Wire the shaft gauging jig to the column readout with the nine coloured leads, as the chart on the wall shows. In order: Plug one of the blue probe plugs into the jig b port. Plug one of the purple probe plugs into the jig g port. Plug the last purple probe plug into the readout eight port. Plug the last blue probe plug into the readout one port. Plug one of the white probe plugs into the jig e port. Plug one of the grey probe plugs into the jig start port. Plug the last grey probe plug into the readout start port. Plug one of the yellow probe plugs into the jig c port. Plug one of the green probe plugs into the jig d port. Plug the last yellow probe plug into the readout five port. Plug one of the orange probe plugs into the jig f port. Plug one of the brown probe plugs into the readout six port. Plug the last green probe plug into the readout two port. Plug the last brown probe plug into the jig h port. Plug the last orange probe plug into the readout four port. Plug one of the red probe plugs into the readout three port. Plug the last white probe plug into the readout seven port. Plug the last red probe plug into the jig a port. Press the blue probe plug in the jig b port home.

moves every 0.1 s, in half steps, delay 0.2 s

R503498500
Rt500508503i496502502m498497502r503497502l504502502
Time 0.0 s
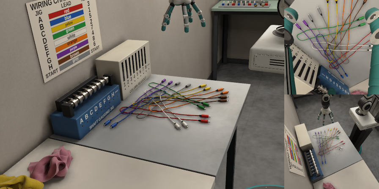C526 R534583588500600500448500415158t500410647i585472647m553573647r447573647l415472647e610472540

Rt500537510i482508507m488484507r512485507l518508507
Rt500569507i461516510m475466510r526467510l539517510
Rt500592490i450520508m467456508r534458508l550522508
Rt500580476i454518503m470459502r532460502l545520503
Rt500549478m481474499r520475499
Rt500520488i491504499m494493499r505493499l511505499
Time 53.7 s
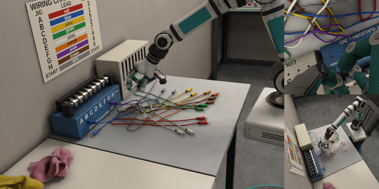C526 R474642554445584507417445509035t500528600i526492608m515520647r486520647l474491608e596545533

R429530415500488497500
R428536423498488496500
R432544438497490498500
R440548454498492499500
R462546474
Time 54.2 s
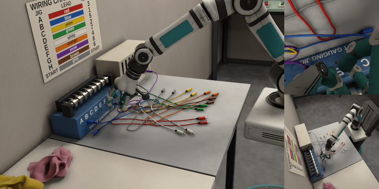C526 R454651531449586501414449501035t500528600i526492608m515520647r486520647l474491608e577555528

R480536490500498500500
R494518498
hold
hold
hold
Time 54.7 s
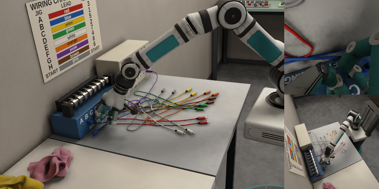C526 R446661525450587499413450498035t500528600i526492608m515520647r486520647l474491608e569561527

hold
hold
hold
R503496502
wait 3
Rm495494500r505493500
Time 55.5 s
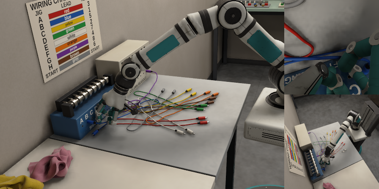C526 R446661526450587499413450498035t500528600i526492608m515520647r486519647l474491608e569561527

hold
Rm495494500
Rm495494500r505493500
Rm495493499r505493499
Rm495493499r505493499
Rr503496499
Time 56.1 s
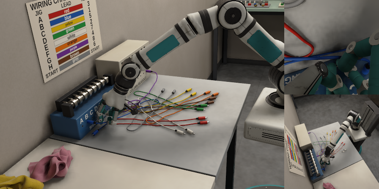C526 R446661526450587499413450498021t500528600i526492608m508512648r492511647l474491608e569561527

hold
hold
R502508501
R502516501
R503520500
R504516501500502500500
